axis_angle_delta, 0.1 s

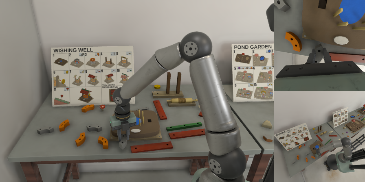R 476 -71 941, 0 0 -100, -71 -71 0, 25. Camera 71 585 1611, 40 -78 -48, -89 -45 -1

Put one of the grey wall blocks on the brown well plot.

position: -0.1 -0.7 1.1; gripper: 1.3
